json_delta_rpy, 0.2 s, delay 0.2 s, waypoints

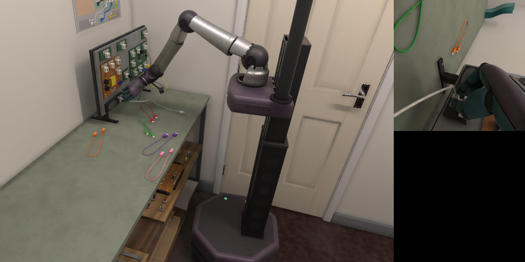R 705 -106 945, 78 -3 -62, 1 100 -4, 0, tips 16 38 124, 16 56 126, 7 45 63, -10 43 56, -22 42 51. Base. Camera 144 1252 1667, 9 -84 -53, -99 -15 7

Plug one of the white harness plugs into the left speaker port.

{"arm": {"position": {"x": 0.6, "y": 0.0, "z": -0.4}, "rotation": {"roll": -0.1, "pitch": -0.5, "yaw": -0.2}, "thumb": {"thumb_x": 0.5, "thumb_y": -1.2, "thumb_z": 0.1}, "index": {"index_x": 0.0, "index_y": 1.0, "index_z": 0.0}, "middle": {"middle_x": 0.0, "middle_y": 0.0, "middle_z": -0.1}, "ring": {"ring_x": -0.1, "ring_y": 0.1, "ring_z": -0.3}, "little": {"little_x": 0.4, "little_y": 0.0, "little_z": 0.3}}, "base": {"forward": 0.1, "left": -0.1, "turn_left": 0.0}}
